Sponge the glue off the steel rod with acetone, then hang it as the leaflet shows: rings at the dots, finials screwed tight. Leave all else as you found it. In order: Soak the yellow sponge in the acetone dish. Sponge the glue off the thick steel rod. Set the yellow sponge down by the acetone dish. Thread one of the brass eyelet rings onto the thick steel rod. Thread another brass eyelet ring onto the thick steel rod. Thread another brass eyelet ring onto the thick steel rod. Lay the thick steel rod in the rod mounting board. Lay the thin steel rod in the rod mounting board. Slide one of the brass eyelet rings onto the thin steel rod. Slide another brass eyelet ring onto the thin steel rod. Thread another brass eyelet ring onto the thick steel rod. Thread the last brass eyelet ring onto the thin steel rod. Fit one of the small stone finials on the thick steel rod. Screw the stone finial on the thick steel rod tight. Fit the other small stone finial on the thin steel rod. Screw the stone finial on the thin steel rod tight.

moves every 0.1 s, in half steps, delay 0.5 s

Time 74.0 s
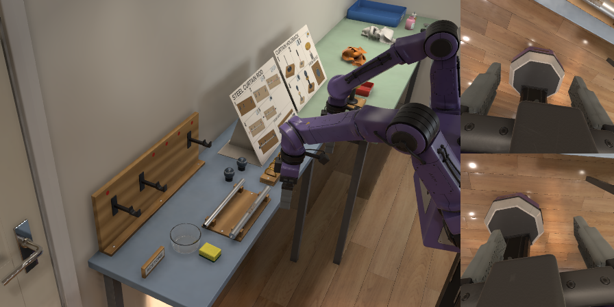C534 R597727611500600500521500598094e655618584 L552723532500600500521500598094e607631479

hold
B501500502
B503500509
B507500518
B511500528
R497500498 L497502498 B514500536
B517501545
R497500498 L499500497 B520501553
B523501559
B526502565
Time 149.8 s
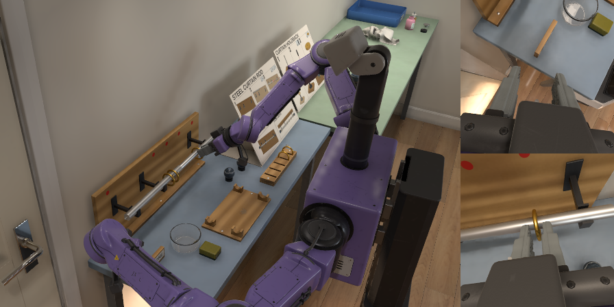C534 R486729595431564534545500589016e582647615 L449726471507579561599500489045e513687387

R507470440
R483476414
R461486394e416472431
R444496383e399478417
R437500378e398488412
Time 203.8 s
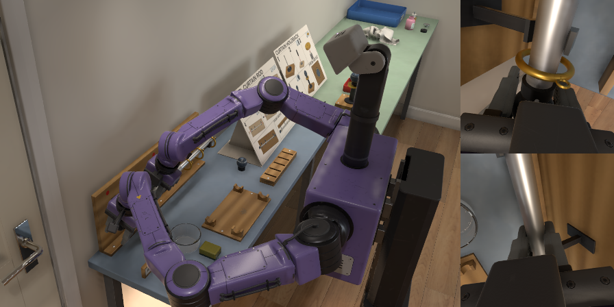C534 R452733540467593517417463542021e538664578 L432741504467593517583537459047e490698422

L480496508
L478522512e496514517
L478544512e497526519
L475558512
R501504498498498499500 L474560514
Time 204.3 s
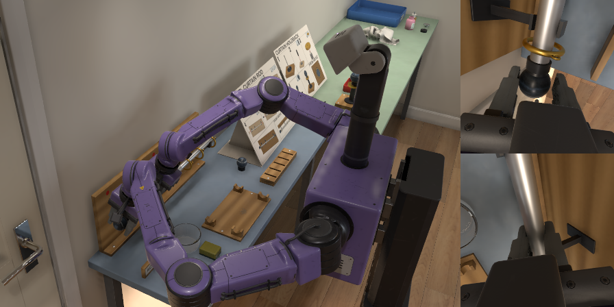C534 R452733540467593517417462542021e538664578 L435732503467593517583537459046e490694419

L473558511
L478540507
L482530505
hold
hold
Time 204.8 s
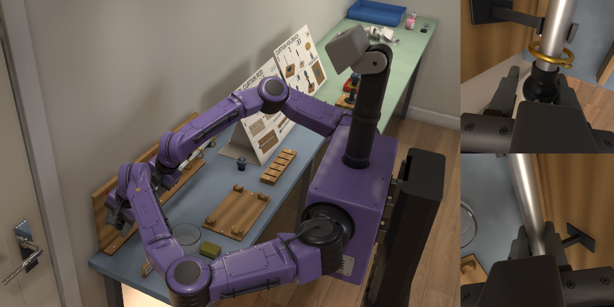C534 R452733540466592517418462542021e538664578 L432736505468593517583536458047e489696422

hold
hold
L498506499500500500507
L504506498498500499500
L512500496496500492500
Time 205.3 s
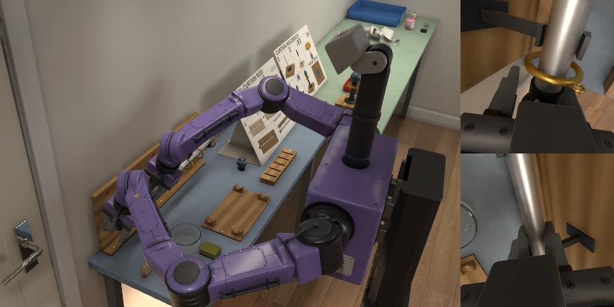C534 R452733540465592516418462542021e538664578 L430742506467593517583537459047e489698424

L518488495491500482500
L521474490485500468500
L522464488479500459500e483468554
L522462488479500459500e485468555
L520466492482500466500
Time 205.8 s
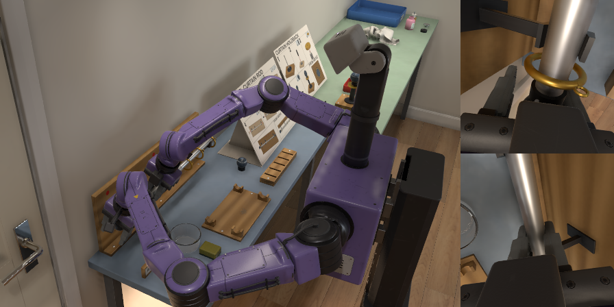C534 R452733540466593515417462542021e538664579 L429743506467593516583537458054e489699424

L513478495488500478500
L507488497493500488460
L501496498499500494460
L501500498499500497460
hold
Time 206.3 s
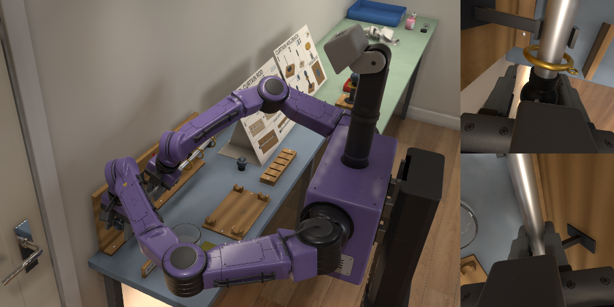C534 R452733540466593516417462542021e538664579 L434738504488599506589513456054e487694430

L500500500500500500500
L498500499504500508500
L497500501508500517500
L494498501510500524500
L493498503514500526500
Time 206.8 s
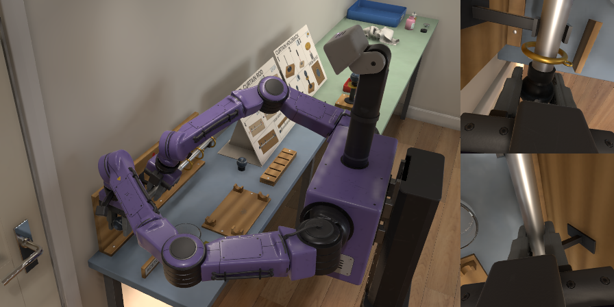C534 R452733540466593516417463542021e538664579 L435736503495600502589505455039e486691434

R502504501 L493498503514502529500
L493498503514502529500e512520457
L493498503516500530500
L493498503516500530500
L493496503516500530500
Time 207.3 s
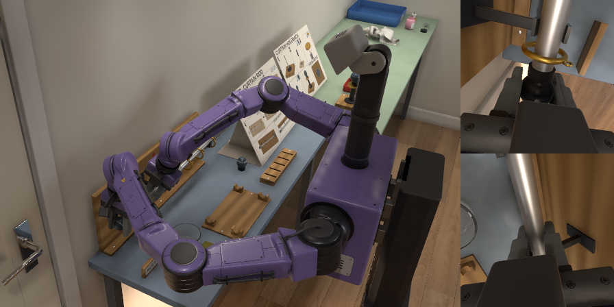C534 R452733540465592517418461542021e538664578 L434736503488599506589514456039e487692431

L493496503514502529500
hold
hold
hold
hold
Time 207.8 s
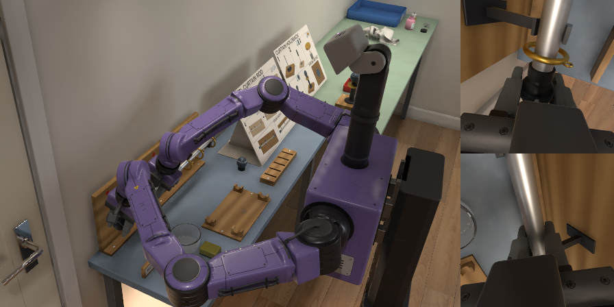C534 R452734540465592517418461541021e538664578 L433735504472595514585532458039e489695423

L500498500501500503500
hold
hold
hold
R503500499499500497510 L500498500501500503510
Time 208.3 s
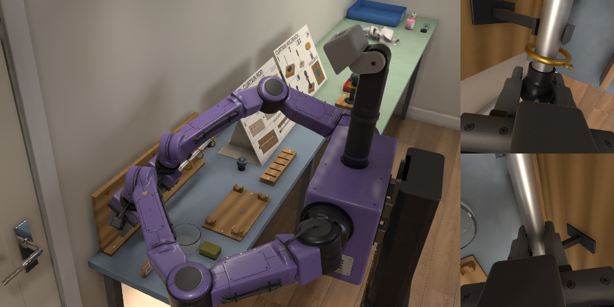C534 R452734540466592517418462542021e538664578 L433735504461590520580544460039e491696419

R503498499499500497506 L500498500501500503507
L504492498499500497500
L508486496496500492500
L511478495493500488500
L511478495493500488500
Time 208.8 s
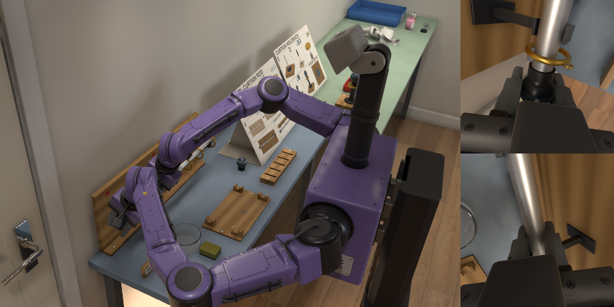C534 R452734540466592517418462542021e538664578 L433735504461590520580544460039e491696418

L506480499495500489500
L498490503e496502514
L491502506e497506512
L488518507e499514509
L486528507
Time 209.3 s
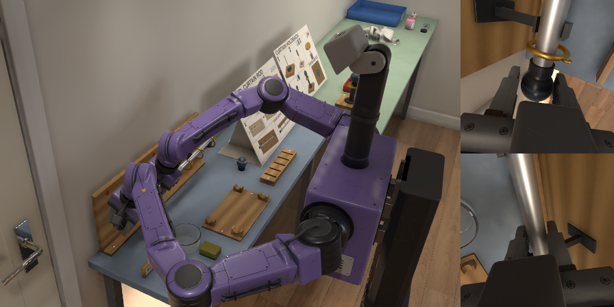C534 R452733540467593517417463542027e538664578 L434733504464591518582541459046e490695419

L484536509
L484538509
L486536507
L497528501
L509518494
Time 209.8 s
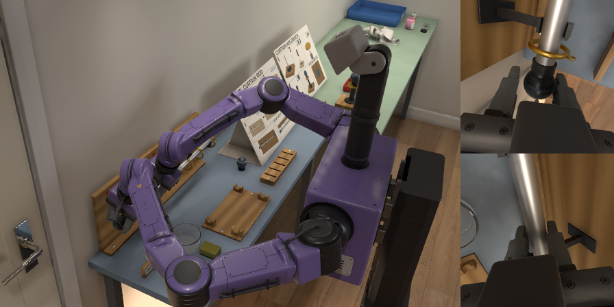C534 R452733540467593517417463542027e538664578 L433732504467593516583536458046e489694421

L516502491
L516486491
L514470493
L516464494e503492488
L516462494
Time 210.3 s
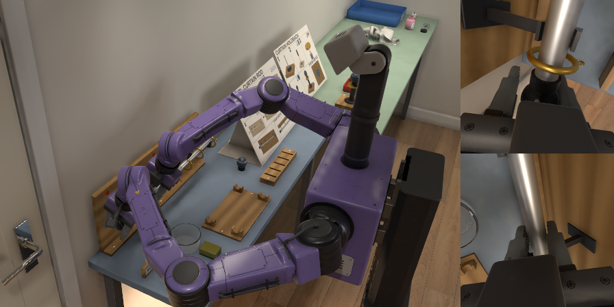C534 R452733540467593517417463542027e538664578 L431739505467593516583537458046e489697423

L514466493
L507474497
L499484502
hold
L496496502
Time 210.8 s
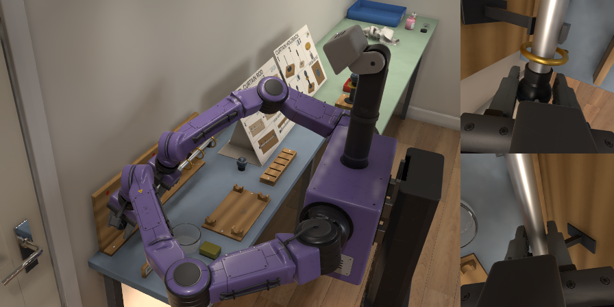C534 R452734540467593517417463542027e538664578 L434735504467593517583537458046e490695420

hold
hold
hold
hold
hold
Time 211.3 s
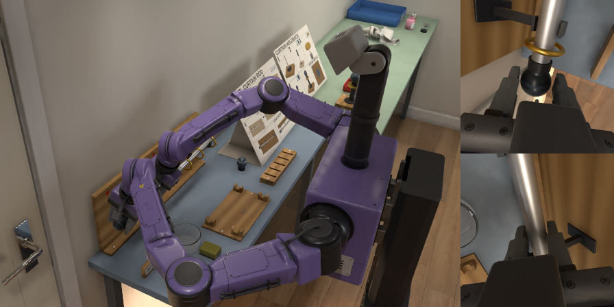C534 R452733540467593517417463542027e538664578 L435731503467593516583537458046e490694420

hold
hold
hold
hold
hold
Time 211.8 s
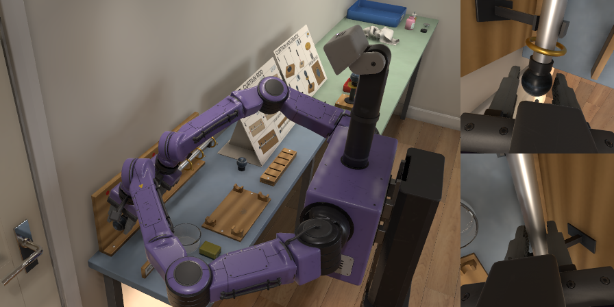C534 R452733540467593517417463542027e538664578 L435731503467593516583537458046e490694420

hold
R500500500500500500523 L500500500500500500520
hold
hold
hold
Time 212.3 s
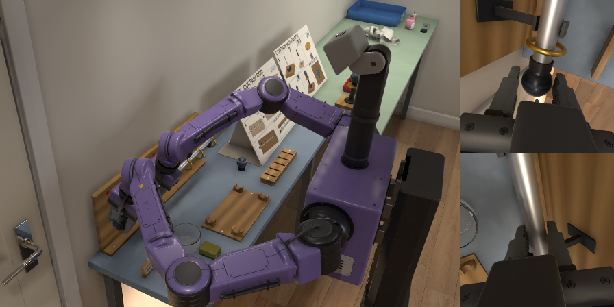C534 R452733540467593517417463542027e538664578 L435731503467593516583537458046e490694420

R503496499 L502496501
R507484497 L506486499
R513466495 L511472495
R523440491 L518452491
R539426492 L522440488e502476489
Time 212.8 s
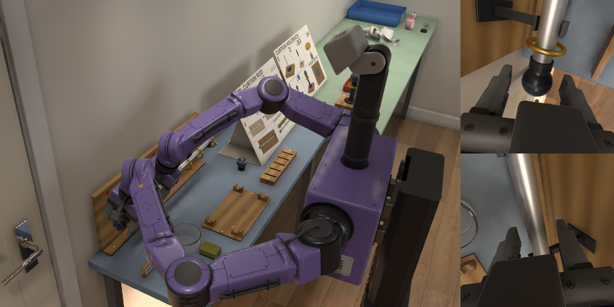C534 R452733540467593517417463542050e538664578 L434731503467593516583537458066e490694420

R569436508498500496500e540448544 L521440490e502480489
R599462528497500493500e556452571 L516454491
R626492553495500489500e571460596 L509474497
R638510571493500488500e582470608 L504488501
R639520587493500486500e590484614
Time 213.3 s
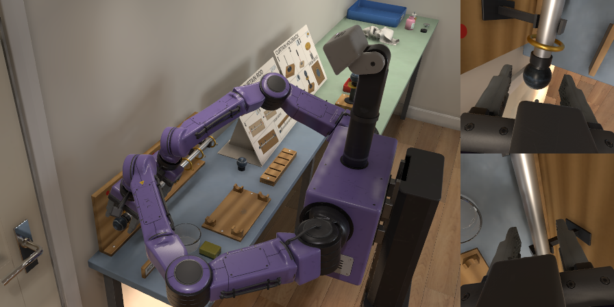C534 R454728539467593517417463542050e539661578 L436726503467593517583537459066e490692419

R636526599494500484500e598498612
R624528613492500483500e605514609
R611530625492500483500e610530605
R598530634492500483500e613540598 L500500500
R591530641493500481500e613550586
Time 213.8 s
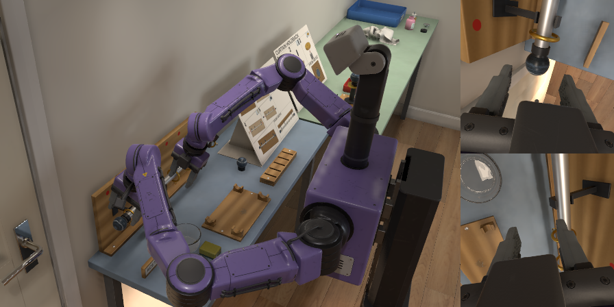C534 R476722547470595514416467543050e550652592 L439719501467593517583537458066e490689418

R584530643493502481500e612556573
R580530646492502483506
R575530650492500483500
R570530653494500484500
R564530656494500484500
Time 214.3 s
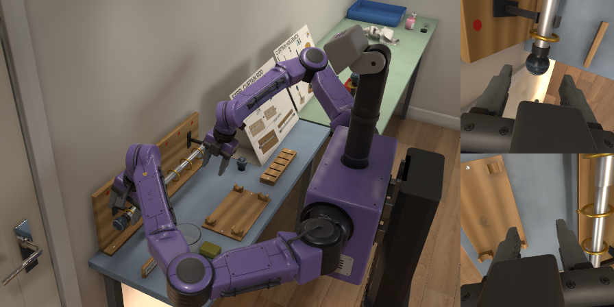C534 R498727571480598509413478544050e572654615 L439719501467593517583537458066e490689418

R556532653494500484500e570552518
R547540645494500484500e547546512
R540554623495500487500
R527574586
R516588547499500494500
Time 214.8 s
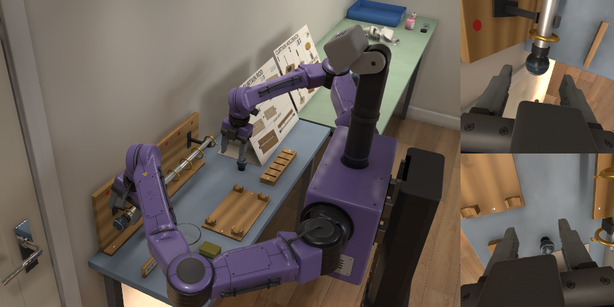C534 R513733600491599504411490545056e594666627 L439719501467593517583537458066e490689418

R507580522
R503560507
R501534503
hold
hold
